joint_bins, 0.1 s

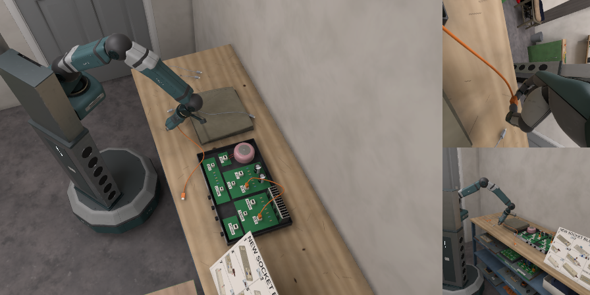R joints 73 51 85 80 119, 214 -423 79, 44 38 -82, -87 43 -26, 5, tips 18 32 108, 19 58 109, 6 45 63. Torso joints 649. Base. Camera -529 -1149 1410, 47 30 -83, 54 -84 0

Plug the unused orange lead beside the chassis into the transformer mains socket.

131 114 142 109 119 0 128 128 128 128 128 128 128 128 128 128 128 128 128
